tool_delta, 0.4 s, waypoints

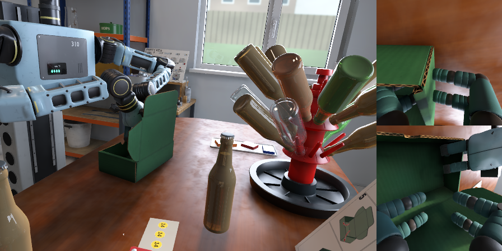R -115 278 787, 34 81 48, 36 -59 72, 36, tips 19 -26 110, 19 26 111, -19 26 111, -19 -26 111. L -108 371 908, 22 97 -13, 43 3 90, 2, tips 19 -4 104, 19 -22 112, -19 -23 112, -19 -4 103. Base. Camera 1136, 2 29 96, 100 -7 0

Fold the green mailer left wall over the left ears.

R492557547478496501488t500507498i500493498m500494498r500506498 L502500503499501500498t500492495i500524474m500522485r500486488 B500500500
